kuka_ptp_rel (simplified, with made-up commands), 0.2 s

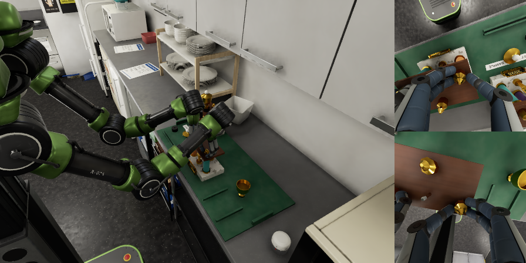R joints -10 33 83 44 -113 101, 616 -61 1160, 0 0 -100, 29 -96 0, 20, tips 0 -19 144, 12 18 147, -12 17 147. L joints -24 31 85 -43 -109 -108, 618 64 1160, 0 0 -100, 41 91 0, 19, tips 0 20 145, 12 -16 147, -12 -17 146. Torso joints 827. Base. Camera 241 -701 1856, 36 70 -62, 89 -46 -1

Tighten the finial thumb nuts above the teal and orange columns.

L: PTP_REL {A1 0.08, A2 -0.04, A3 -0.09, A4 0.05, A5 0.14, A6 0.04}
L: GRIP(18.4)
